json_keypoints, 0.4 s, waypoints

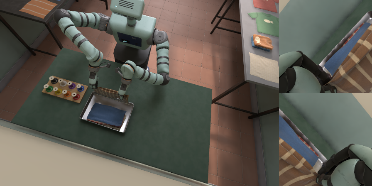R 600 -88 966, 0 0 -100, 100 -2 0, 0, tips 13 39 103, 17 49 104, 4 43 105. L 603 87 940, 0 0 -100, -100 3 0, 1, tips 13 -32 104, 18 -43 106, 4 -48 102. Base. Camera 932 229 1754, -42 -4 -91, -26 96 8
{"right": {"points": [599.3, -88.1, 1085.9, 589.6, -87.7, 965.9, 609.6, -88.1, 965.9], "thumb": [13.3, 38.9, 103.2], "index": [16.8, 49.1, 104.1], "middle": [3.6, 43.4, 105.2]}, "left": {"points": [603.1, 86.4, 1059.6, 592.7, 87.1, 939.6, 613.5, 86.5, 939.6], "thumb": [12.6, -32.0, 104.2], "index": [17.7, -43.0, 105.8], "middle": [4.0, -47.8, 102.5]}, "base": [0.0, 0.0, 0.000]}

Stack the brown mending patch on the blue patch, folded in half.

{"right": {"points": [702.3, -88.2, 1007.1, 692.5, -87.7, 887.1, 712.5, -88.3, 887.1], "thumb": [15.6, 57.9, 93.2], "index": [16.6, 37.5, 99.5], "middle": [4.2, 35.1, 100.8]}, "left": {"points": [700.5, 87.1, 986.0, 690.6, 87.8, 866.0, 710.6, 87.3, 866.0], "thumb": [15.4, -55.3, 93.1], "index": [16.0, -24.8, 96.5], "middle": [4.0, -46.7, 102.1]}}
